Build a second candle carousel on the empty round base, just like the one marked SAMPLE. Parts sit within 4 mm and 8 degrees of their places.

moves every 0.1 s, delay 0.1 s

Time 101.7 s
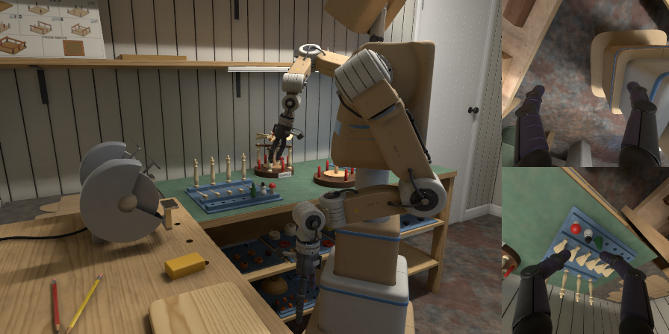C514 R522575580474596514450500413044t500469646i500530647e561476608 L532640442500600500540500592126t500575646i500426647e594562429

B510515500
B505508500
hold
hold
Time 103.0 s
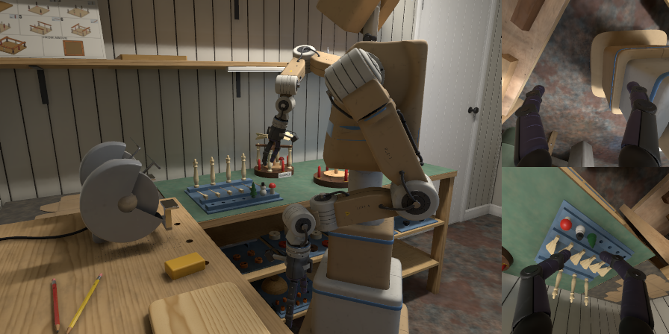C514 R519578579474596514452500412044t500469646i500530647e558480609 L528640439500600500540500592126t500575646i500426647e590562426

R509524516499474496500e522525528
R509524516499470496500e524526527
R509524515499472496500e522524522
R508525515500477497500e518526517
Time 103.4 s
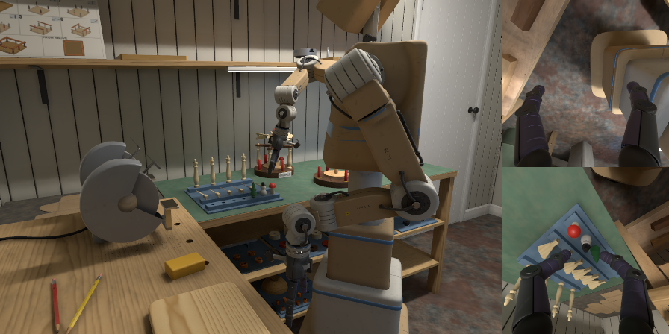C514 R523589586477597503487500401044t500469646i500530647e567490619 L528640440500600500540500592126t500575646i500426647e590562426

R507520512500486498500
R506515509
R504508505
hold
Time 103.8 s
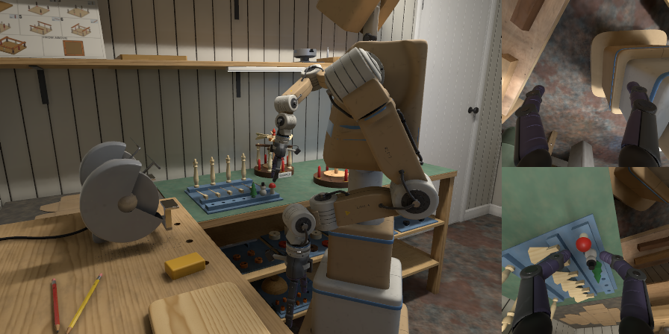C514 R525598591480598499504500400044t500469646i500530647e571496622 L528640440500600500540500592126t500575646i500426647e590561427

hold
hold
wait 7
R500499498
hold
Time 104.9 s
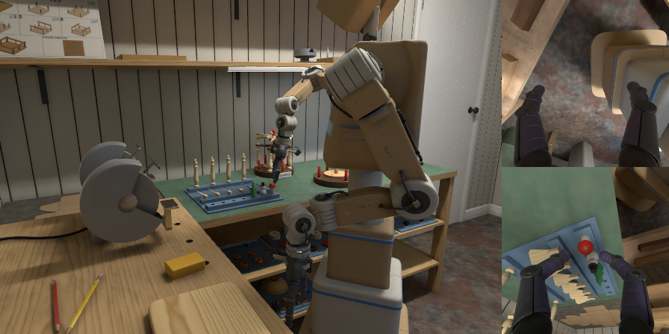C514 R525598591479598499504500400044t500469646i500530647e571496622 L528640440500600500540500592126t500575646i500426647e590561426

R500498499
hold
hold
R499507499
R497515499
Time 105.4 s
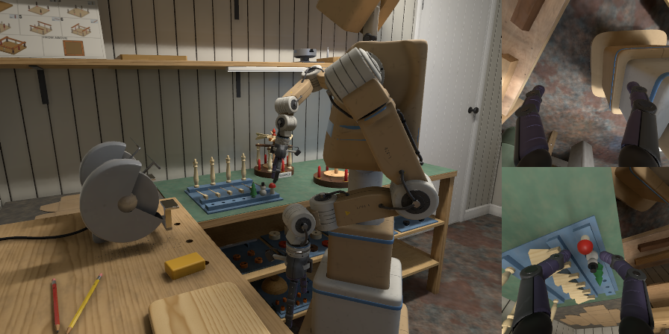C514 R525598591479598499503500400044t500469646i500530647e571497622 L528640440500600500540500592126t500575646i500426647e590561426

R496518499
R496516500500500501500
R498510499
hold
